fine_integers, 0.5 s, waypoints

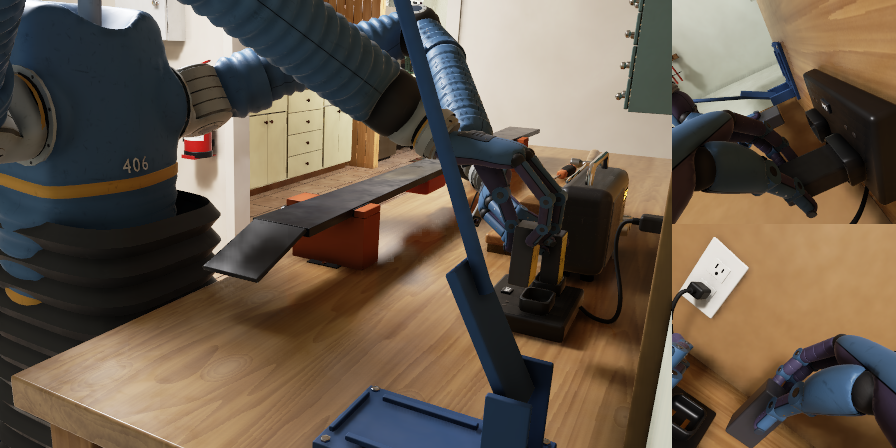R 781 -7 143, 41 6 -91, 91 -3 40, 26, tips 15 23 145, 23 64 142, 6 64 143, -10 58 137. L 789 144 99, 90 -20 -38, 19 98 -8, 41, tips 15 -16 145, 23 -72 142, 6 -73 143, -10 -66 137. Camera 946 -776 363, -47 84 -27, 87 49 3
78135,-706,14260,20340,20005,4970,2631,1506,2257,14496,2322,6366,14246,615,6411,14250,-1033,5827,13736,78938,14427,9893,1312,19611,-2005,4129,1515,-1611,14489,2332,-7211,14235,600,-7269,14251,-1019,-6596,13737

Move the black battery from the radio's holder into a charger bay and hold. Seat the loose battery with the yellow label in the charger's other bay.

78912,5466,12564,20166,20087,5158,1180,1590,3761,14469,2187,5304,13926,594,5740,14021,-1035,5859,13740,78850,14405,8668,1309,19607,-2021,2646,1596,-3045,14542,2201,-5925,13917,582,-6498,14016,-1021,-6591,13741
